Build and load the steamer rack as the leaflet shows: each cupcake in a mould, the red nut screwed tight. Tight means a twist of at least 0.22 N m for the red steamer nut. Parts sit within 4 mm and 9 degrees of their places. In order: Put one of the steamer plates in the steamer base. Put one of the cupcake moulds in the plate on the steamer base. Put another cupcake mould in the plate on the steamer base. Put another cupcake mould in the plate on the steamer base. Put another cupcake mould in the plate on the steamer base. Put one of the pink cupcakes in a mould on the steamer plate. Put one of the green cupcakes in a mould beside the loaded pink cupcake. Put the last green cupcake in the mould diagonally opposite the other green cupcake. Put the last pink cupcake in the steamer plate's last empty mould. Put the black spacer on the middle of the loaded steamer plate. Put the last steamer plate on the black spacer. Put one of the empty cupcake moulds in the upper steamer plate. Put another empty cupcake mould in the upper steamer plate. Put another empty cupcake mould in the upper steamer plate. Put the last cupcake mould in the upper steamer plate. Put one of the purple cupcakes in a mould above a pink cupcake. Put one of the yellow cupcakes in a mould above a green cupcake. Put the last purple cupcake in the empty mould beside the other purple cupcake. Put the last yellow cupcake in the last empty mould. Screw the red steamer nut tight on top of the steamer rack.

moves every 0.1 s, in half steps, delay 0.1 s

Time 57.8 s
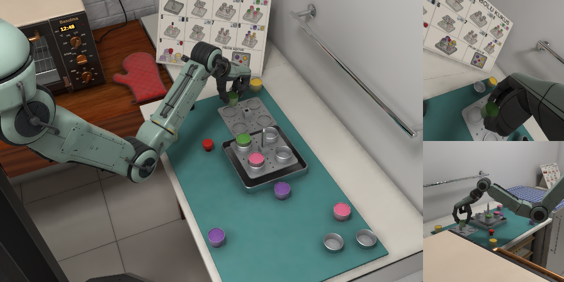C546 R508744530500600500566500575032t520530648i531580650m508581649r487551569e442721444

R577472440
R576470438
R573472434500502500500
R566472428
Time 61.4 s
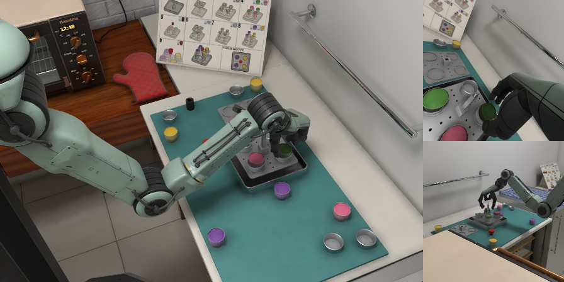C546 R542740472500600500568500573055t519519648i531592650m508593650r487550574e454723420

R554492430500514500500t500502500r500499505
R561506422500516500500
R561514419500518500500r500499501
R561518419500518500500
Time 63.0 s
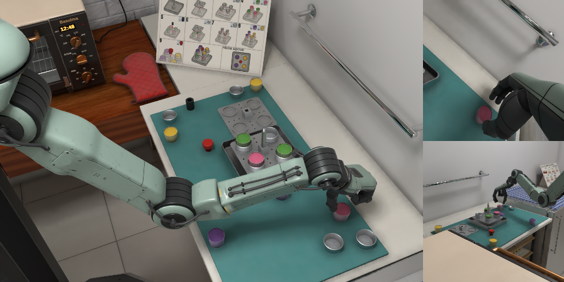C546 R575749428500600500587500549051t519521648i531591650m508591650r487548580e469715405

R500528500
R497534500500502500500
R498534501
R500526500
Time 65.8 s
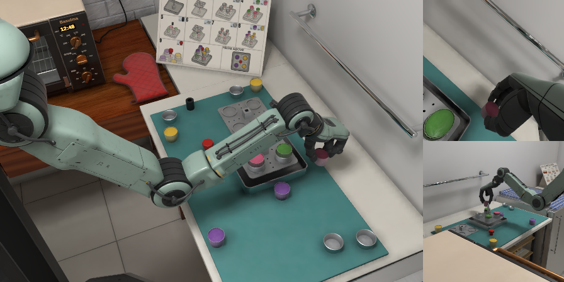C546 R563740470500600500588500548031t519530648i531580650m508580649r487550568e464716425

R440472582
R427472572
R416476558
R410484544
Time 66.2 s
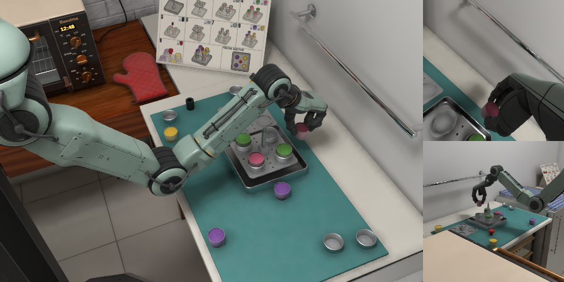C546 R551735486500600500588500548030t519530648i531579650m508580649r487552567e459717431

R421504531
R439520522
R466528511
R485528504
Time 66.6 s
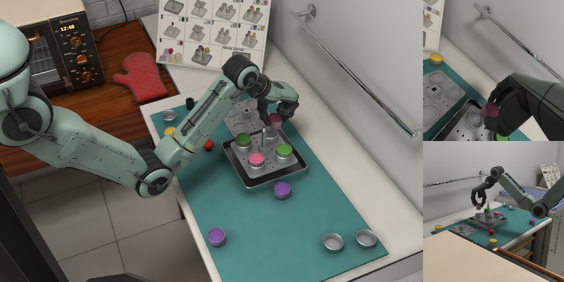C546 R533736494500600500588500548030t519530648i531579650m508580649r487552567e448723433

R497518500
hold
Rt502507499
hold
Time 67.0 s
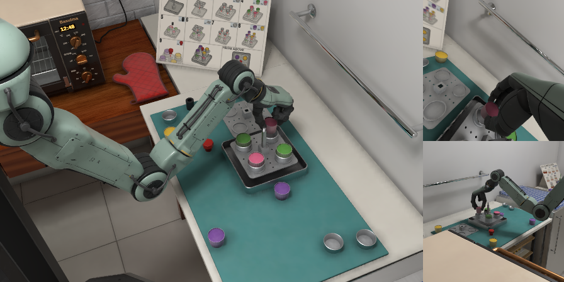C546 R532739494500600500588500548030t519531648i531579650m508580649r487552567e447723432

R500500500
R500510500
R499522498
R499528498
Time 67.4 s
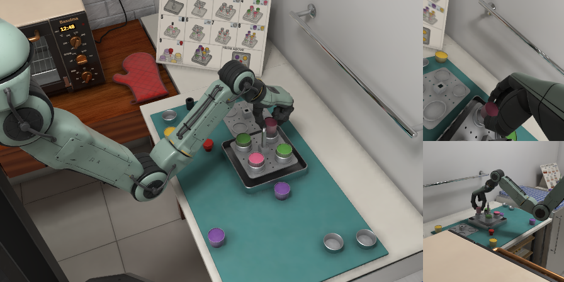C546 R532740494500600500588500548030t520530648i531579650m508580649r487552567e447724432

R500528500
R500522500
R500514500t500505499i500497499m500498499
R500506500t500502500i500499500m500499500
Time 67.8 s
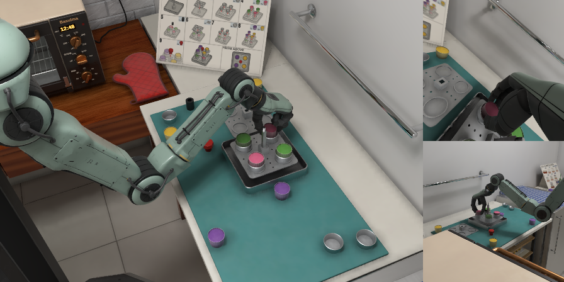C546 R532745494500600500588501548030t520530648i531579650m508580649r487552567e445725430

R500504500t500499500i500501500m500501500
hold
Rt500499500i500501500m500502500
R500498500i500501500
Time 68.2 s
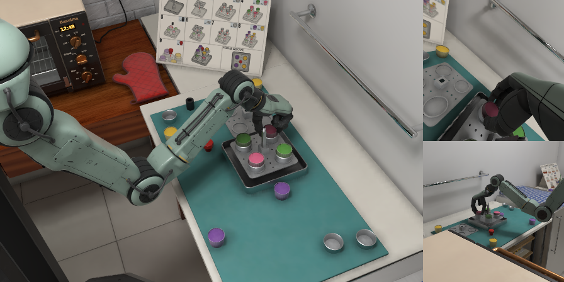C546 R532746494500600500588500548033t520528648i531581650m508580649r487552567e444725430

R500494500t500497500i500503500m500504500
R500486500t500493500i500509500m500509501r500499503
R498476501t500489500i500511500m500511500r500499506
R487464510t500493500r500499506
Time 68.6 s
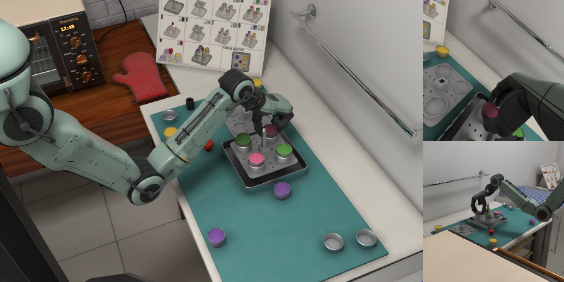C546 R532745494500600500588500548040t519526648i531584650m508585649r487552568e445725430

R472460522t500504500i500496500m500497500r500497510
R448472540500502500500t500508500i500495500m500496500r500498507
R427488556i500495500
R418502561t500500501
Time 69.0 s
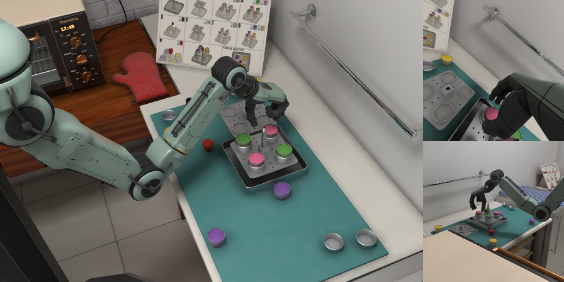C546 R525738499500600500588500547045t519524648i531587650m508588650r487548579e444724434

R418510561t500503500i500497500m500498500r500500499
R419514563500502500500t500499500i500498500m500499500r500500501
R421514561t500501500i500499500m500500501
R419516563t500504500i500498500m500499500r500500499
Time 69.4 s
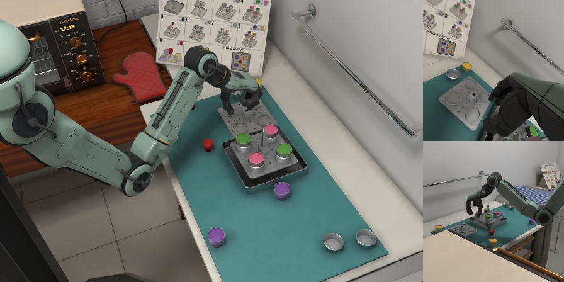C546 R507739513501600500589499546040t520527649i531585650m508587649r487549579e435726438

R419516563t500501500i499500500m500499500r500499500
R419514563t500502500i500499500r500499500
R419514563501502502500t500499500i500501500m500498500r500500501
R420516560
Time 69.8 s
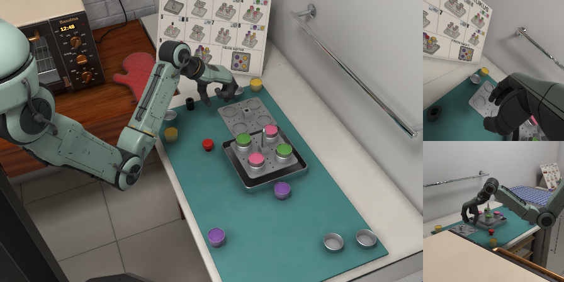C546 R487743529501600500589500546038t520528649i530584650m508586650r487548580e426726445

R421516559m500499500
R434518552500500500500
R448520540
R467520526
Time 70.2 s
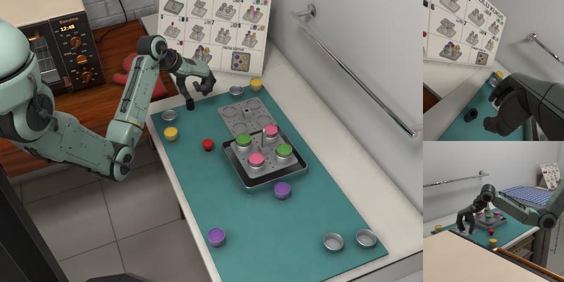C546 R473746540501600500589500545038t519528649i531585650m508585650r487548580e422724449

R483518513
hold
hold
hold
